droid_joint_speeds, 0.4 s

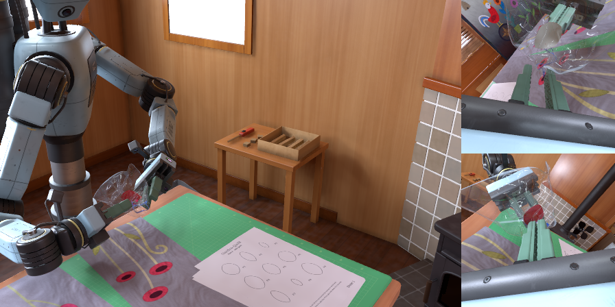R joints -25 13 66 107 -57 99 -118, 206 -440 116, 71 70 1, 49 -50 71, 2. L joints 62 -18 -103 70 -140 -6 -25, 259 -385 98, -12 -99 -10, -63 16 -76, 20. Torso joints 309. Camera 311 -1371 661, 13 90 -42, 99 -13 1

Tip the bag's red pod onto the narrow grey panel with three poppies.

[0.00, -0.01, 0.00, 0.01, -0.01, -0.02, 0.02, 1.00, -0.04, 0.37, 0.14, 0.48, -0.01, 0.19, -0.11, 0.60, 0.000]
